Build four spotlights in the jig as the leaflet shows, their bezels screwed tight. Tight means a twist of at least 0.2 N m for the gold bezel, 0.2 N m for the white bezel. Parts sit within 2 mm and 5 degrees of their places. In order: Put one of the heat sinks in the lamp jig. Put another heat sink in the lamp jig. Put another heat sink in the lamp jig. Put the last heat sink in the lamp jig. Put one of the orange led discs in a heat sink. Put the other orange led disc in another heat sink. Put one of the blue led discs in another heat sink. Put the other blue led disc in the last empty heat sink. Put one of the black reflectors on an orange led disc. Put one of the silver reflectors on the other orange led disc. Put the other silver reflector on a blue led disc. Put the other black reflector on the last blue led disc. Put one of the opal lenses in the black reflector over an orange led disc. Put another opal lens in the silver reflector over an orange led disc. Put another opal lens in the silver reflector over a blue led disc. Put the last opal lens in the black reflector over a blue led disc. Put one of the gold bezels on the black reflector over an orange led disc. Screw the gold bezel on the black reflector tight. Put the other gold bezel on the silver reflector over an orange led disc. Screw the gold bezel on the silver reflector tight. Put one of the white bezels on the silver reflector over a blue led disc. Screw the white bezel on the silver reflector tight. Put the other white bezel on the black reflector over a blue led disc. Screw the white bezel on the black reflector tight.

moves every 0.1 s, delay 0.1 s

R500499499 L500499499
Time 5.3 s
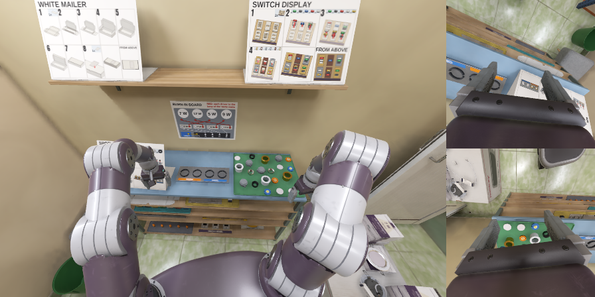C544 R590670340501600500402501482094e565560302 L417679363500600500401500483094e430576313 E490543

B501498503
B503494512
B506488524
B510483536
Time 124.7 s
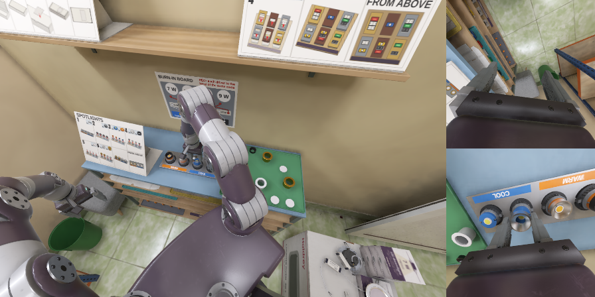C553 R463687370500600499403500523042e482571338 L358677300500600500426500433094e396574264 E458553

R500505499
R500503499
R501501499
hold
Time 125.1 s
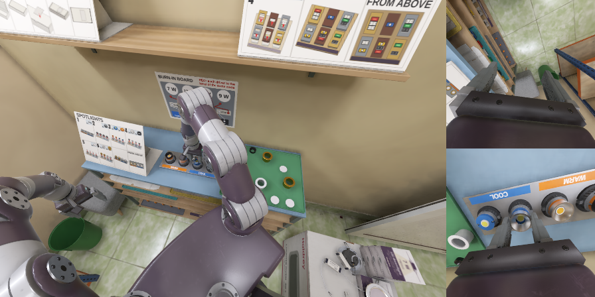C553 R463690370500600500403500523042e481573338 L358677300500600500426500433094e396574264 E458553

hold
hold
hold
R501502500
R501505501
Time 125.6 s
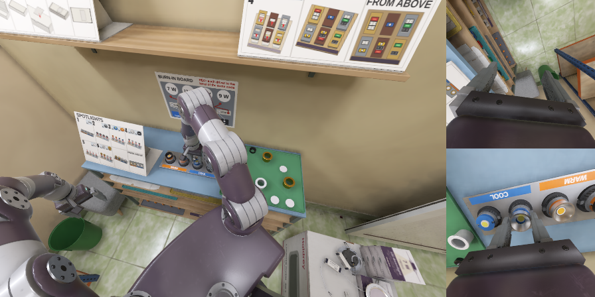C553 R463690370500600500403500523042e481573338 L358677300500600500426500433094e396575264 E458553

R501506501
R501505500
R501503499
R500502499
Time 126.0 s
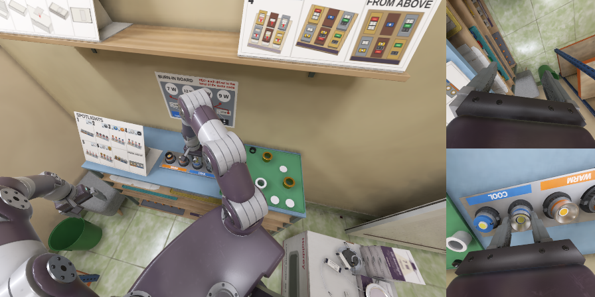C553 R463693370500600499403500523042e481575340 L358677300500600500426500433094e396575264 E458553

R500501499
hold
hold
hold
R501500499500500500514
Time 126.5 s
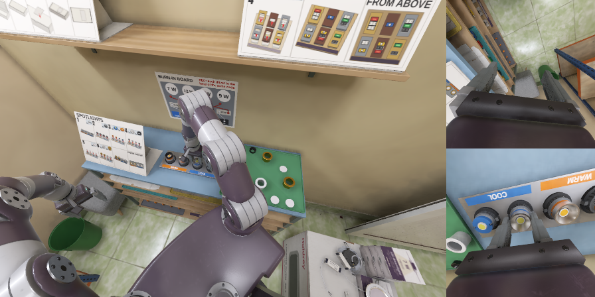C553 R463693370500600500403500523042e480576340 L358677300500600500426500433094e396575264 E458553

R501500499500500500513
hold
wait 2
R500496499
R500492499
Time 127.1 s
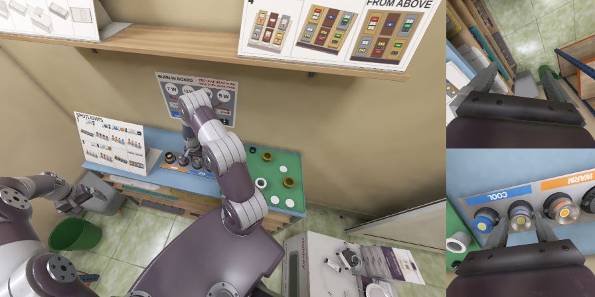C553 R463693370500600500403500523055e480576340 L358677300500600500426500433094e396574264 E458553

R501488499
R502487500
R506489502
R513491503
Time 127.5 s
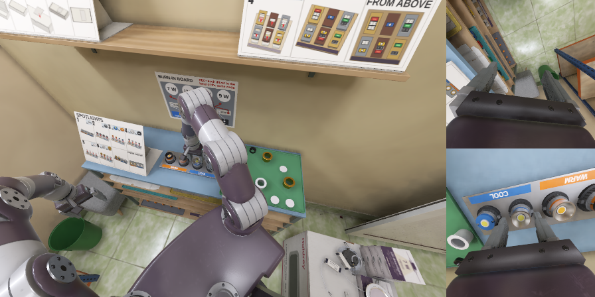C553 R463689370500600500403500523055e482572338 L358677300500600500426500433094e396574264 E458553

R523493506
R533495510
R544497513
R553498515
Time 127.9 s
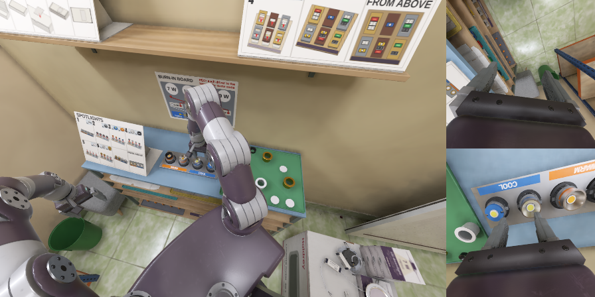C553 R472687373500600500403500523055e487570340 L358677300500600500426500433094e396575264 E458553

R559499517
R562500519
R564500520
R564500519
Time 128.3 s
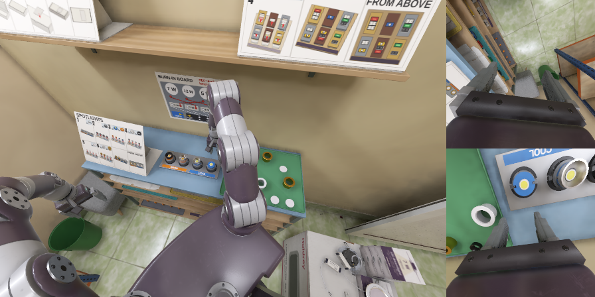C553 R499687381499600499403499523055e507570346 L358677300500600500426500433094e396575264 E458553

R564500519
R563500519
R560500518501500499500
R555500517
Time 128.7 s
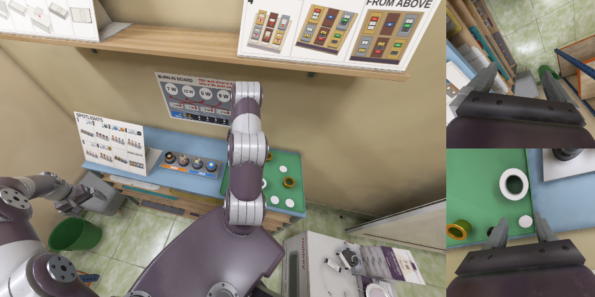C553 R525687389499600499403499523055e523574349 L358677300500600500426500433094e396575264 E458553

R547501514
R539501512
R529503508
R520505505
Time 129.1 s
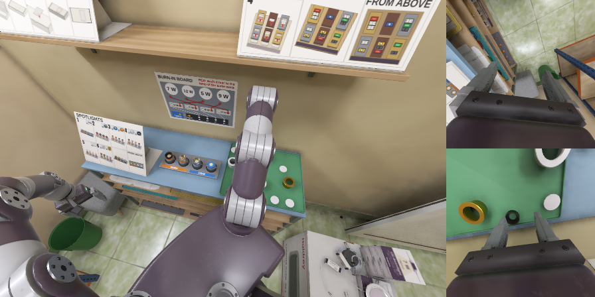C553 R542688394499600499403499523055e531578350 L358677300500600500426500433094e395575264 E458553

R511507502
R505506501
R501507500
R500507499
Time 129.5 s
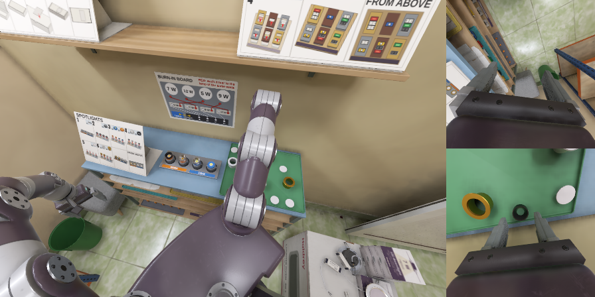C553 R548691396500600500403500523055e534582351 L358677300500600500426500433094e395575264 E458553

R500505499
R500502499
hold
hold
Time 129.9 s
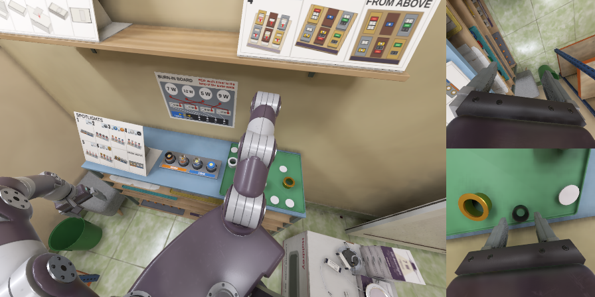C553 R548693396500600500403500523055e534584352 L358677300500600500426500433094e396575264 E458553

hold
R500504498
R501509498
R501514498
R501517498
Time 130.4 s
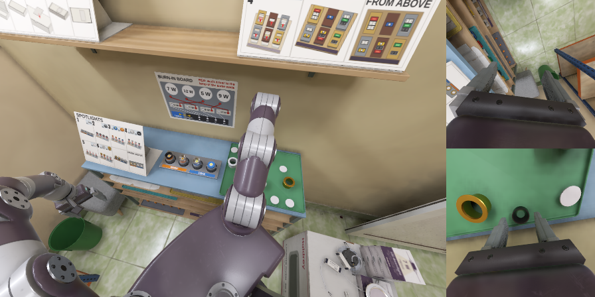C553 R548695396500600500403500523055e534585352 L358677300500600500426500433094e396575264 E458553

R500517498
R500515498
R500509499
R500505499501500500481
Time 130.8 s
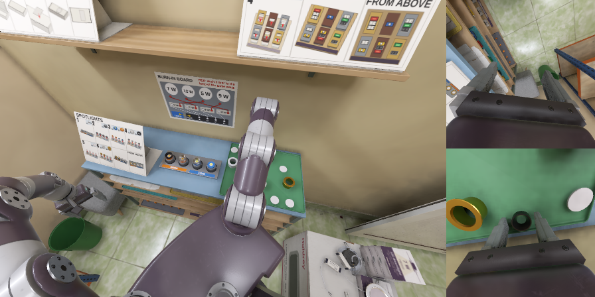C553 R548703395500600500403500523055e535591354 L358677300500600500426500433094e396575264 E458553

hold
hold
hold
R500498498
R500492498
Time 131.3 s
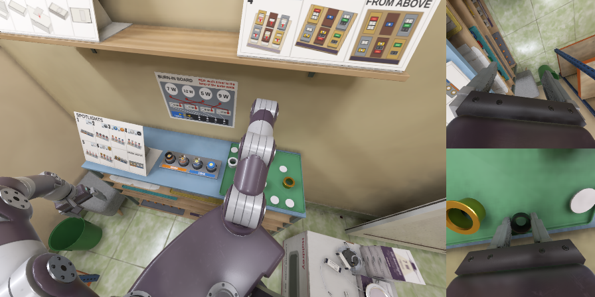C553 R548704396500600500403500523042e535592354 L358677300500600500426500433094e396575264 E458553

R499484499
R495476497
R489472493
R479472488
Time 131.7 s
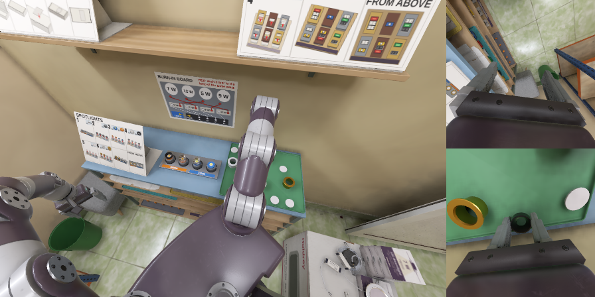C553 R547699395500600501403500523042e534587353 L358677300500600500426500433094e395575264 E458553

R470477483
R461483478
R453487474
R447491472
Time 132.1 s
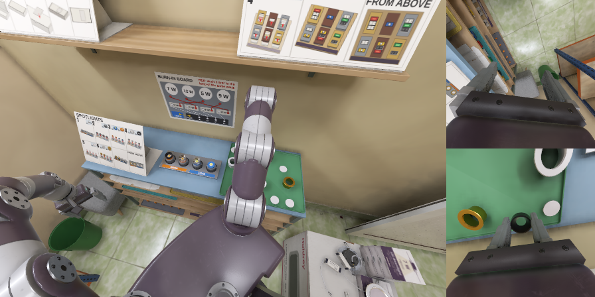C553 R536689389501600501403500523042e527576348 L358677300500600500426500433094e396575264 E458553

R444494470
R443496469
R443496470
R446496471
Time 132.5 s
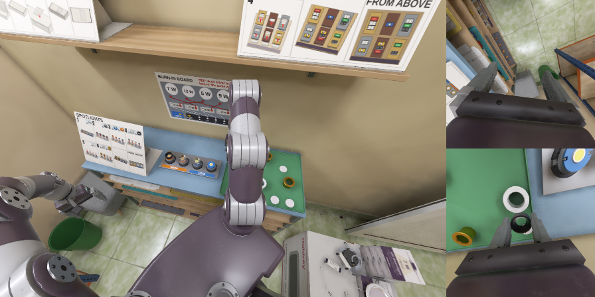C553 R510687376501600501403501523042e509567342 L358677300500600500426500433094e396575264 E458553

R450496473
R457497477
R465499481
R475501485
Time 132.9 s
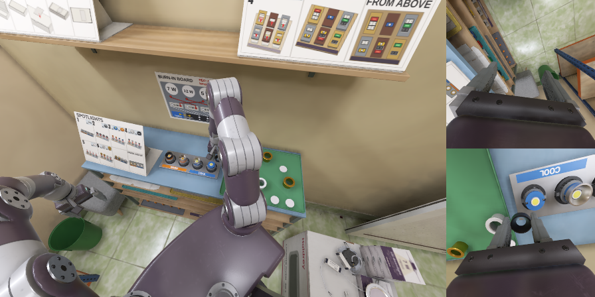C553 R490685367500600501403500523042e497565337 L358677300500600500426500433094e396575264 E458553

R483503489
R490503494
R495504497
R498506499
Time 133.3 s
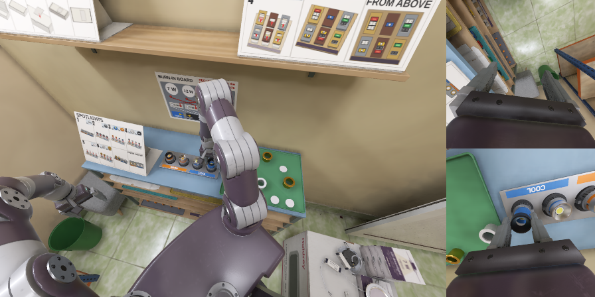C553 R484687363500600500403500523042e493566337 L358677300500600500426500433094e396575264 E458553

R500507499
R501505499
R501502499
R500500499
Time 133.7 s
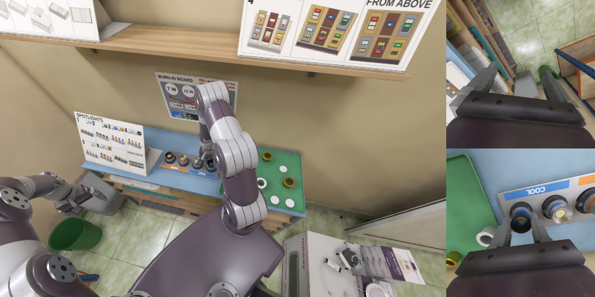C553 R483689363500600500403500523042e493568338 L358677300500600500426500433094e396575264 E458553

hold
hold
R500501500
R500503501
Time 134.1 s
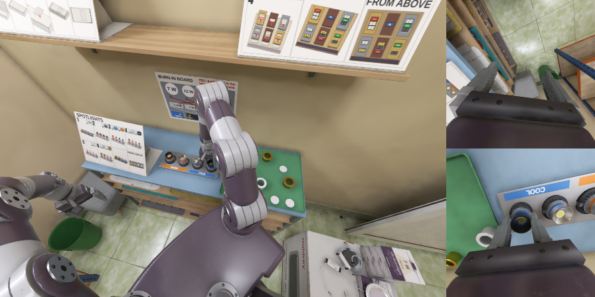C553 R483690363500600500403500523042e493568338 L358677300500600500426500433094e396575264 E458553

R500503501
R501503501
R501504500
R501504500
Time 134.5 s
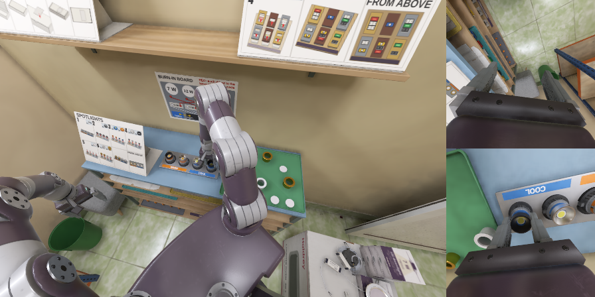C553 R483691364500600500403500523042e493569339 L358677300500600500426500433094e396575264 E458553

R500503499
R500502499
R500501499
hold
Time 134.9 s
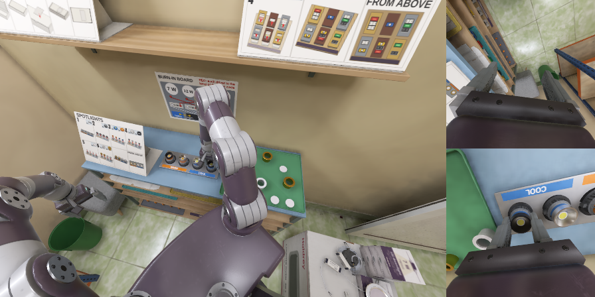C553 R483693364500600500403500523042e492571340 L358677300500600500426500433094e396575264 E458553

hold
R501500499500500500514
R501500499500500500513
hold
hold
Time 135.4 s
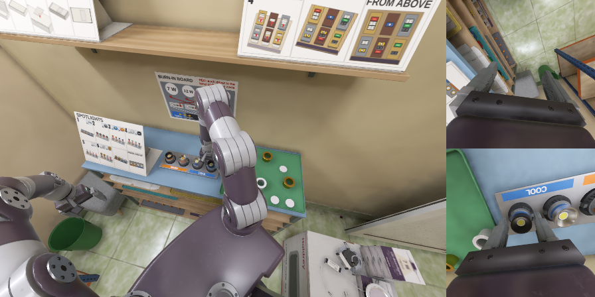C553 R483693364500600500403500523055e492571340 L358677300500600500426500433094e396575264 E458553

R500497499
R500495499
R500492499
R501489499
R502489501500496500500
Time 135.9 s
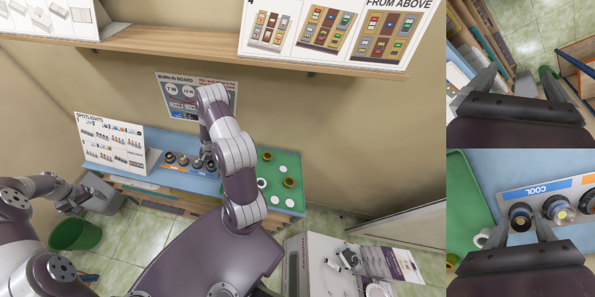C553 R483691364500600500403500523055e493569338 L358677300500600500426500433094e396575264 E458553

R505491505500491500500
R511493510500483500500
R518495516500474500500
R524497521500469500500
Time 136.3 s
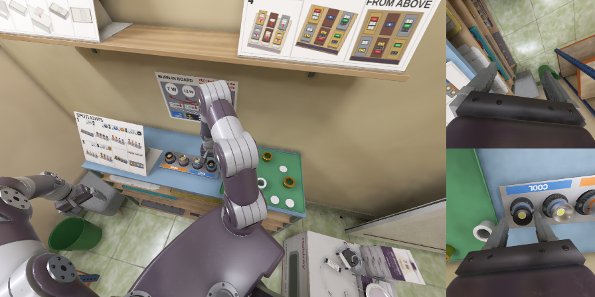C553 R486688367500600500400500505055e497567339 L358677300500600500426500433094e396575264 E458553

R530498527500467500500
R535499531500467500500
R538499535500467500500
R538500535500467500500
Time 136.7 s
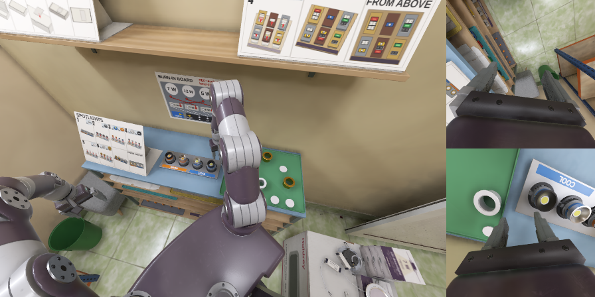C553 R499687379499600499409499458055e506571345 L358677300500600500426500433094e396575264 E458553

R536500533501467499500
R531501529501467499500
R526501524501467500500
R521502518501469500500
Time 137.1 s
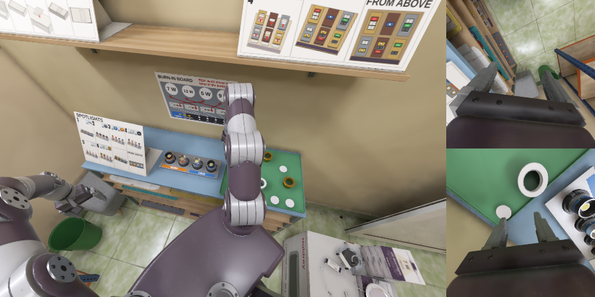C553 R512688391500600499434499425055e513575349 L358677300500600500426500433094e396575264 E458553

R515504513501474500500
R509505508501482499500
R505505504501491499500
R502505501501496500500
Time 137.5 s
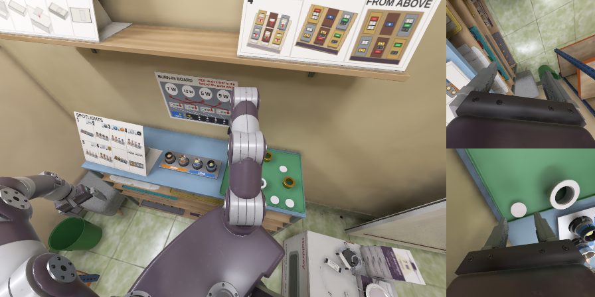C553 R519690397500600499468499405055e517580352 L358677300500600500426500433094e396575264 E458553

R500506499
R500506498
R500504498
R500501499
